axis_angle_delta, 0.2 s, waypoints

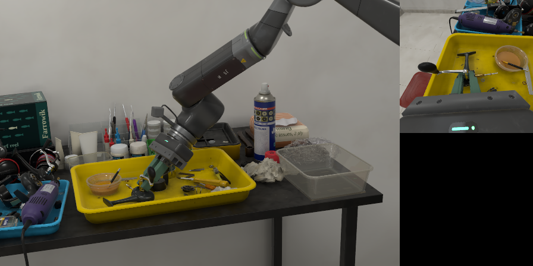R 392 676 773, -21 70 -68, 96 27 -2, 13. Camera -815 818 1267, 93 -21 -30, -23 -97 -4

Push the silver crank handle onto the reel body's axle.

position: 0.0 0.0 0.0; rotation: -0.97 -0.25 0.01 0.9; gripper: 0.0
